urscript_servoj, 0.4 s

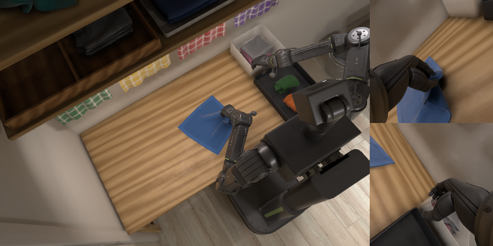R joints 86 57 -113 115 40 -42 61, 505 -182 947, 3 1 -100, 92 38 3, 41, tips 12 12 104, 18 66 105, 3 66 105, -10 67 102, -23 68 92. L joints 2 17 -43 119 -16 -80 46, 409 58 859, 7 0 -100, -100 0 -7, 5, tips 14 -34 103, 18 -51 105, 3 -51 105, -11 -48 102, -24 -49 92. Torso joints 802. Base. Camera -57 449 2288, 36 -11 -93, -51 -85 -10
servoj([1.5025, 0.9911, -1.9654, 2.0067, 0.6923, -0.7277, 1.0675]) # right
rq_move(124) # right
set_thumb([0.012, 0.012, 0.104]) # right
set_index([0.018, 0.066, 0.105]) # right
set_middle([0.003, 0.066, 0.105]) # right
set_ring([-0.010, 0.067, 0.102]) # right
set_little([-0.023, 0.068, 0.092]) # right
servoj([0.0407, 0.2888, -0.7490, 2.0728, -0.2721, -1.3990, 0.8064]) # left
rq_move(241) # left
set_thumb([0.014, -0.034, 0.103]) # left
set_index([0.018, -0.051, 0.105]) # left
set_middle([0.003, -0.051, 0.105]) # left
set_ring([-0.011, -0.048, 0.102]) # left
set_little([-0.024, -0.049, 0.092]) # left
set_torso([0.802])
set_base([0.000, 0.000, 0.0000])

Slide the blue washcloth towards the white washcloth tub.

set_thumb([0.013, 0.012, 0.104]) # right
servoj([-0.0016, 0.2335, -0.7061, 2.0503, -0.3072, -1.3664, 0.7528]) # left
rq_move(187) # left
set_thumb([0.012, -0.020, 0.104]) # left
set_index([0.018, -0.057, 0.105]) # left
set_middle([0.003, -0.057, 0.105]) # left
set_ring([-0.011, -0.057, 0.102]) # left
set_little([-0.023, -0.059, 0.092]) # left
